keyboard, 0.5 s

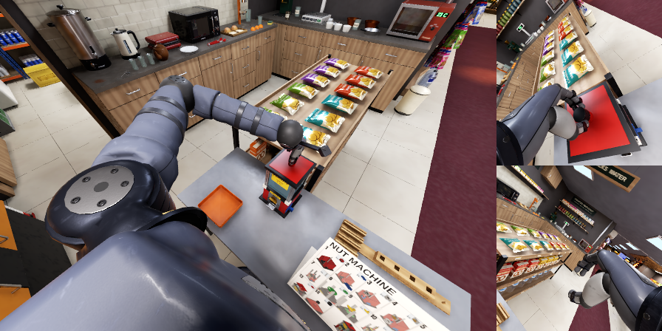R 547 265 -1, 15 82 55, 22 -57 79, 37, tips 15 20 124, 23 73 125, 6 73 126, -10 40 66, -21 39 60. L 176 494 419, -1 100 -1, -54 -1 -84, 23, tips 17 -29 124, 24 -66 125, 6 -67 125, -10 -40 63, -21 -39 57. Base. Head 40 52. Camera 825, 0 79 61, 100 0 0

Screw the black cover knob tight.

L> a1 s1 e43 x16 thumb 1 -7 -4 index -1 5 -2 middle -1 4 -1 ring 0 0 -4 little 0 0 -3
